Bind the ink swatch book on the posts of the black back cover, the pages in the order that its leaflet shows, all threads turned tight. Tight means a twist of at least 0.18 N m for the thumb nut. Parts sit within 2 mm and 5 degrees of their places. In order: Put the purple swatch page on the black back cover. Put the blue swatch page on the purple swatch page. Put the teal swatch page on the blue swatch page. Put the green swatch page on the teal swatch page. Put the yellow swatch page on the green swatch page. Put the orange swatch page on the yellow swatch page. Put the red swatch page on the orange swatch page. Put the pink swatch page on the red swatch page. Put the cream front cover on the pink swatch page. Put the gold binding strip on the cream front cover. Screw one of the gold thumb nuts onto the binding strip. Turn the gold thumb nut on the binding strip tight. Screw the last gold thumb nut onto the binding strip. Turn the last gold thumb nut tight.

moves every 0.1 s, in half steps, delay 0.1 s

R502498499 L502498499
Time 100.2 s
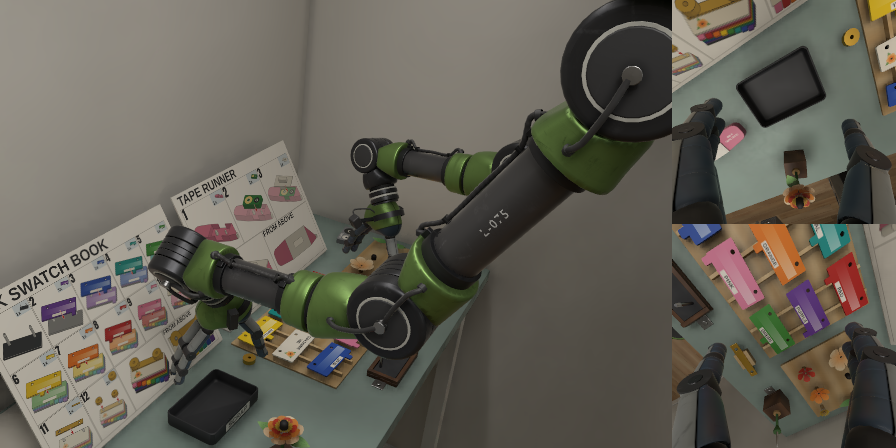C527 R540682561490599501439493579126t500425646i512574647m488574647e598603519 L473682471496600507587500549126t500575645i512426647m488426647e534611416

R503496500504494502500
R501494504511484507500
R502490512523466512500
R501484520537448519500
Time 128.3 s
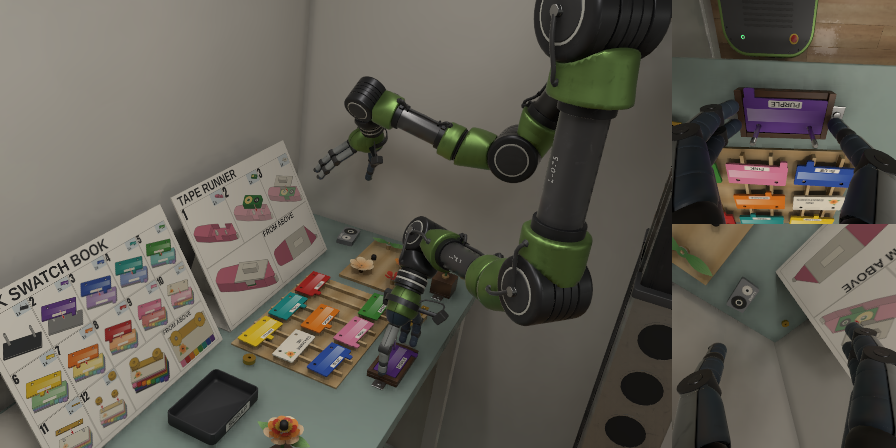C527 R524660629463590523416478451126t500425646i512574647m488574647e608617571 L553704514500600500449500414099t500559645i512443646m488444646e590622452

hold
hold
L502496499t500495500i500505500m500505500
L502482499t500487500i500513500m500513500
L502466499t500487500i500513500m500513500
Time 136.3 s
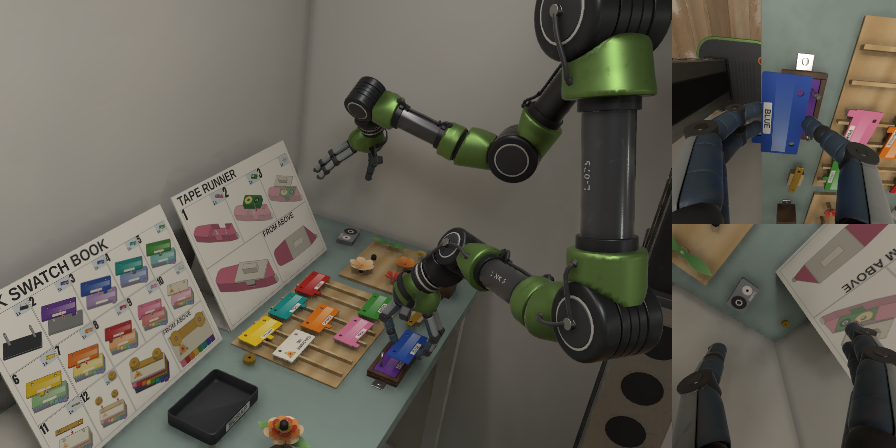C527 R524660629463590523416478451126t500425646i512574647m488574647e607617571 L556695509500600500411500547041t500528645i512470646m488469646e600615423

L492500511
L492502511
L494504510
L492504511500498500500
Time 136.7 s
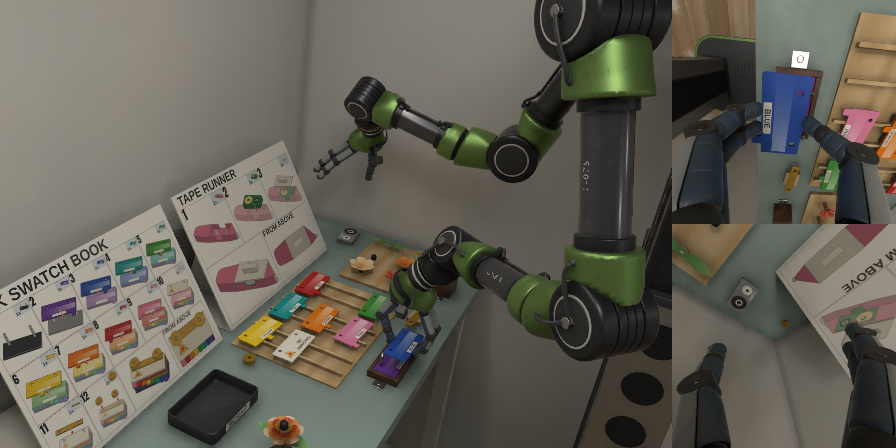C527 R524660629463590523416478451126t500425646i512574647m488574647e607617571 L555695511500600500411500546041t500528645i512470646m488469646e600616426

L491504509
L491506509
L493506508
L494506510502498499500
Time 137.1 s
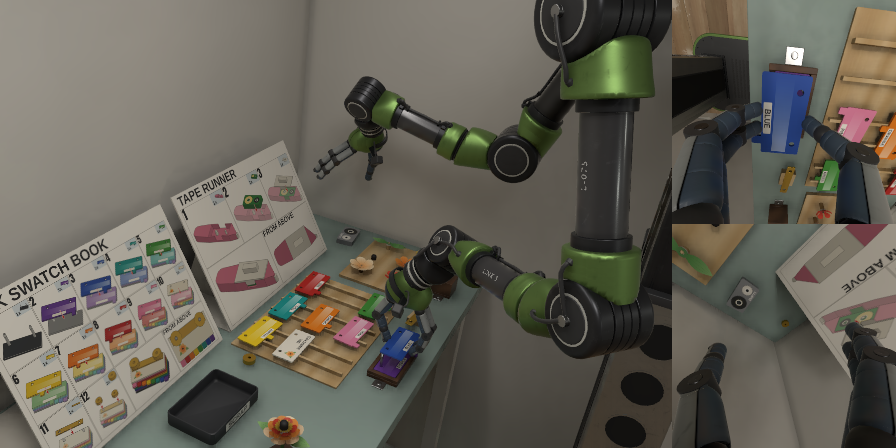C527 R524660629463590523416478451126t500425646i512574647m488574647e608617571 L553696513500600500411500545041t500528645i512470646m488469646e600617428

L495506507
L497504506
L499504503
L501504502
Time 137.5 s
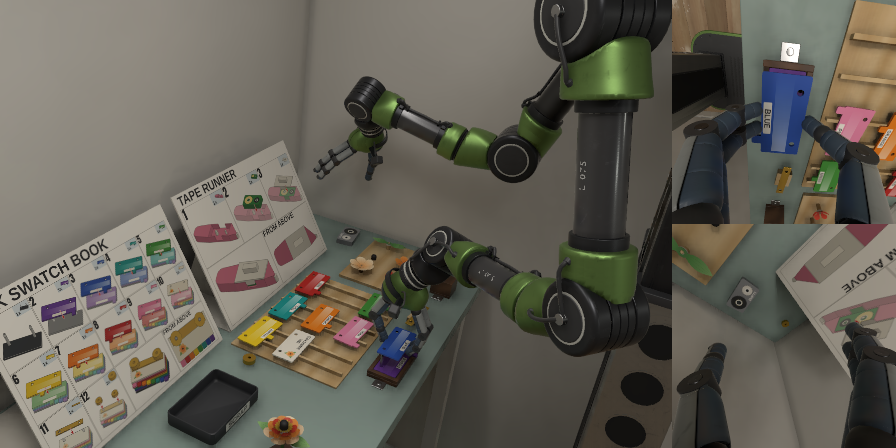C527 R524660629463590523416478451126t500425646i512574647m488574647e608617571 L552697514500600500410500544041t500528645i512470646m488469646e600617430

L502506499
L502508499
L502508499
L502510499
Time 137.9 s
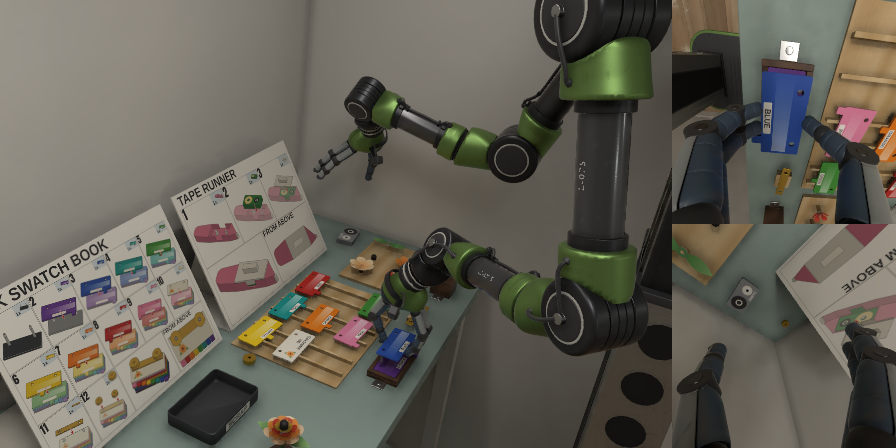C527 R524660629463590523416478451126t500425646i512574647m488574647e608617571 L552698515500600500410500544041t500528645i512470646m488469646e600617430

L502510499
L502508499
L502504499
hold
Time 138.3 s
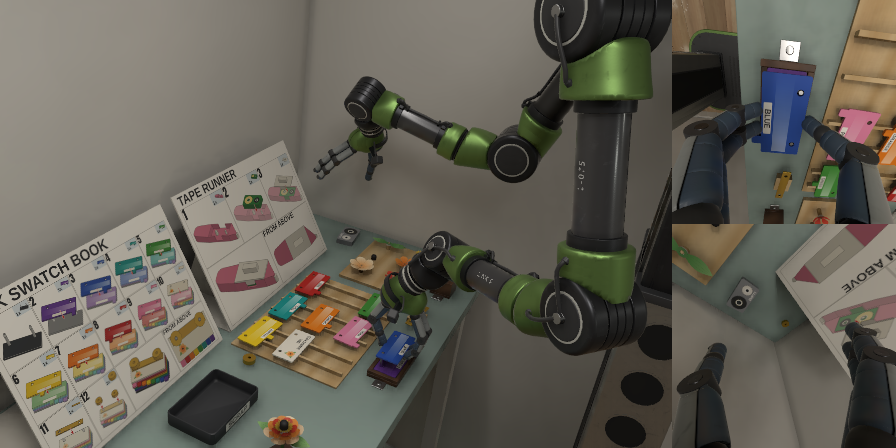C527 R524660629463590523416478451126t500425646i512574647m488574647e608617571 L552700515500600500410500544041t500528645i512470646m488469646e599618431

hold
L502508499
L502516499
L502522499
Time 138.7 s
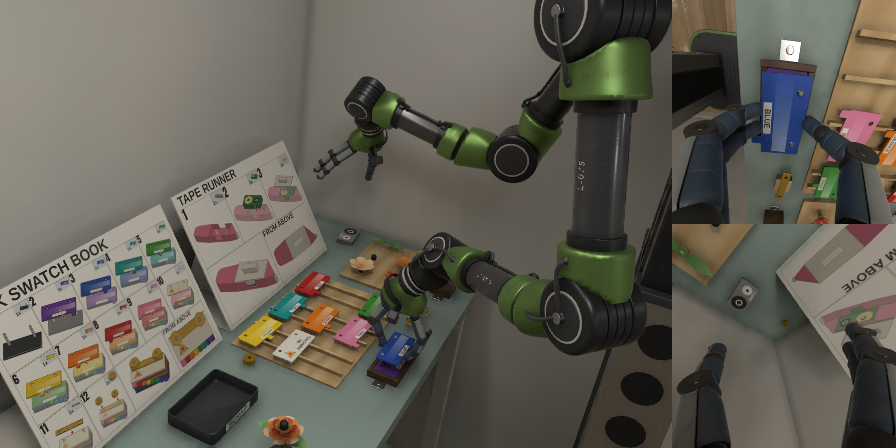C527 R524660629463590523416478451126t500425646i512574647m488574647e608617571 L552701515500600500410500544041t500528645i512470646m488469646e599618431

L502522499
L500516500
L502512499t500492498i500507499m500507499
Lt500497500i500502500m500502500
